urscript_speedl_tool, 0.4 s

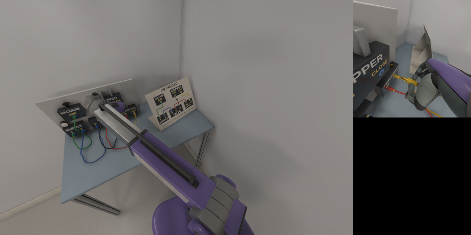R -388 587 634, -19 92 35, 89 1 46, 0, tips 18 36 104, 19 58 103, 7 32 70, -8 29 64, -17 31 56. Base. Camera 775, 0 72 70, 100 0 0

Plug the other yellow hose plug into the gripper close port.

speedl(in_tool([0.058, -0.009, 0.037, 0.01, 0.00, -0.06]), a=5)
rq_move(255)
set_thumb([-0.002, 0.002, -0.002])
set_index([-0.001, 0.001, 0.003])
set_middle([0.000, 0.000, 0.000])
set_ring([0.000, 0.000, 0.000])
set_little([0.000, 0.000, 0.000])
set_base([0.000, 0.000, 0.000])
